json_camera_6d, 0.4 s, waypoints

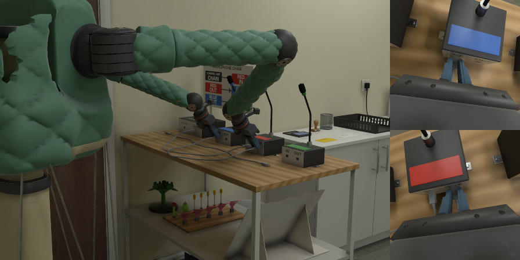R 261 68 2193, 51 71 48, 56 15 -81, 14. L 98 23 2426, 50 72 48, 56 15 -82, 14. Base. Camera 529, 0 -98 -19
{"right": {"position": [0.261, 0.068, 2.193], "rotation": [0.651, -0.686, 0.327, 0.564, 0.148, -0.812], "gripper": 0.014}, "left": {"position": [0.098, 0.023, 2.426], "rotation": [0.660, -0.678, 0.324, 0.559, 0.154, -0.815], "gripper": 0.014}, "base": [0.000, 0.000, 0.000]}

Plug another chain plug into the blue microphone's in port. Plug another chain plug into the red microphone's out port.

{"right": {"position": [0.260, 0.070, 2.193], "rotation": [0.643, -0.697, 0.318, 0.567, 0.154, -0.809], "gripper": 0.000}, "left": {"position": [0.096, 0.025, 2.426], "rotation": [0.650, -0.692, 0.314, 0.559, 0.156, -0.814], "gripper": 0.000}, "base": [0.001, 0.000, -0.001]}
